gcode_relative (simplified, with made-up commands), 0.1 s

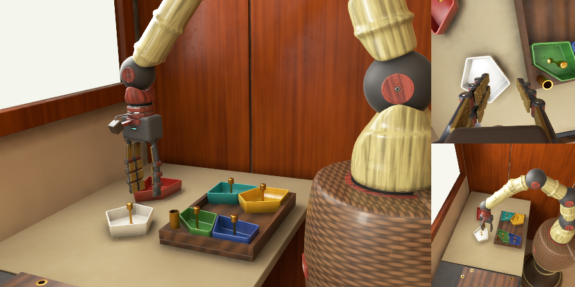R 565 -203 117, -1 0 -100, -84 54 1, 54. Base. Camera 333 893 517, 5 -96 -26, -100 -5 -3

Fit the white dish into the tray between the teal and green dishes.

G91 G1 X12.8 Y-5.3 Z-4.3
